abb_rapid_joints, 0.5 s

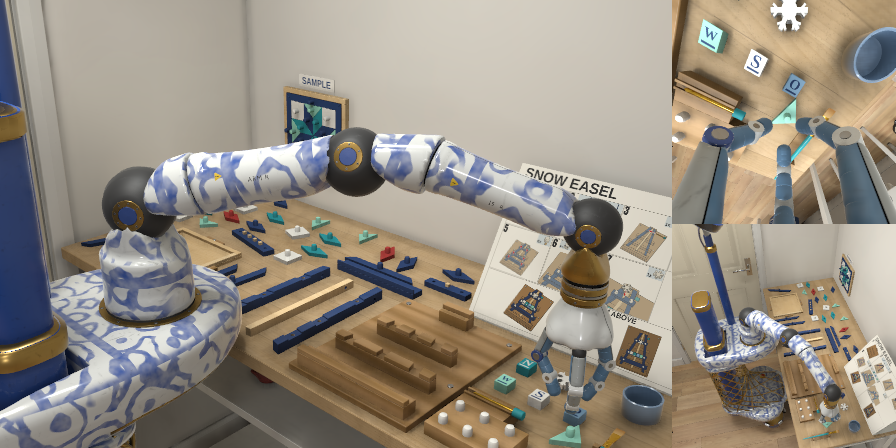R joints 54 70 -28 38 27 75 19, 362 -573 75, 0 -1 -100, 0 -100 1, 31, tips 0 -24 147, 21 12 147, -21 12 147. Torso joints 533. Base. Camera -516 -963 696, 67 64 -37, 69 -72 0
MoveAbsJ [53.5,70.3,-27.8,38.3,26.9,75.1,19.2], vmax, fine, tool0;
g_MoveTo 31.4;
Set_thumb [0.0,-23.6,146.8];
Set_index [20.6,11.9,146.7];
Set_middle [-20.6,11.9,146.7];
Set_torso [533.2];
Set_base [0.0,0.0,0.0];

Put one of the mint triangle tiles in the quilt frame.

MoveAbsJ [54.6,75.0,-26.9,36.0,27.4,72.0,19.3], vmax, fine, tool0;
g_MoveTo 10.8;
Set_thumb [0.0,-13.0,146.8];
Set_index [11.3,6.4,146.8];
Set_middle [-11.3,6.3,146.8];
